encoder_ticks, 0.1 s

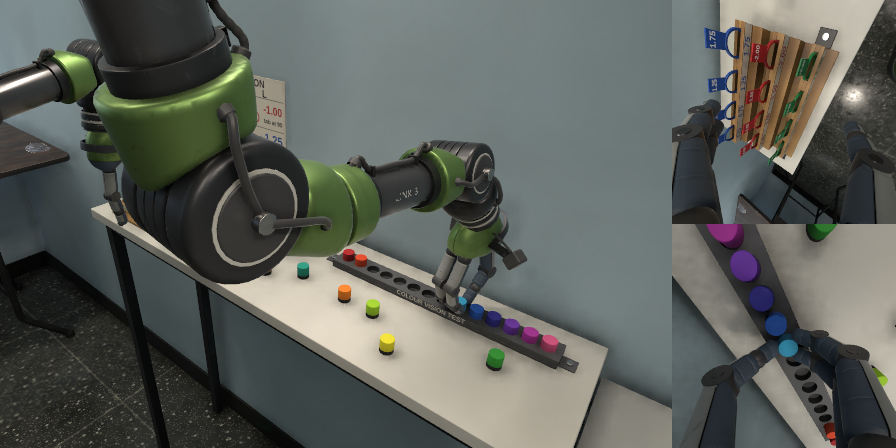R joints 18 6 79 -11 -47 -163, 530 -382 32, -3 1 -100, -86 51 3, 13, tips 0 -14 145, 12 17 147, -12 16 146. L joints 0 -4 102 0 -109 0, 482 221 99, 48 0 -88, -88 0 -48, 126, tips 0 75 145, 12 -74 147, -12 -74 147. Torso joints 805. Base. Camera -77 -451 472, 79 38 -48, 45 -89 3
2253,2116,2943,1926,1508,196,13,0,-14,145,12,17,147,-12,16,146,2048,2001,3209,2048,805,2048,126,0,75,145,12,-74,147,-12,-74,147,805,0,0,2048

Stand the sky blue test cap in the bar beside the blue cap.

2251,2110,2977,1930,1480,191,19,0,-17,145,12,20,147,-12,20,146,2048,2001,3209,2048,805,2048,126,0,75,145,12,-74,147,-12,-74,147,805,0,0,2048
